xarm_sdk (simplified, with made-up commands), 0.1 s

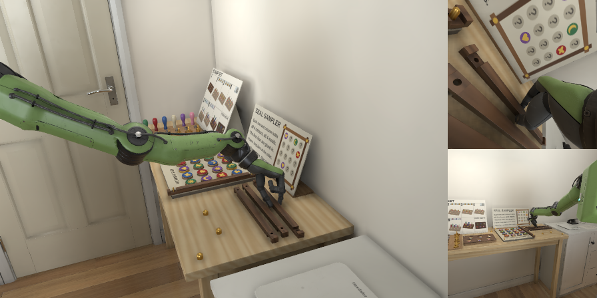R 395 -752 16, -42 -27 -87, 55 -83 -1, 4, tips 15 33 124, 16 61 126, 7 44 67, -10 38 59. Base. Camera -459 -936 561, 86 34 -39, 34 -94 -7
arm.set_servo_cartesian([394.6, -751.9, 16.0, -179.5, 30.0, 33.7])
arm.set_gripper_position(35)
arm.move_thumb(15.2, 33.1, 124.0)
arm.move_index(15.7, 60.5, 125.5)
arm.move_middle(6.7, 43.6, 66.8)
arm.move_ring(-9.8, 38.0, 58.7)
base.move(0.0, 0.0, 0.0)

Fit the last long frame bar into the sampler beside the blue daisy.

arm.set_servo_cartesian([396.3, -750.7, 39.7, -180.0, 30.2, 30.9])
arm.set_gripper_position(0)
arm.move_thumb(17.0, 50.8, 118.2)
arm.move_index(18.2, 43.7, 119.1)
arm.move_middle(6.6, 43.5, 67.4)
arm.move_ring(-9.8, 38.3, 59.2)
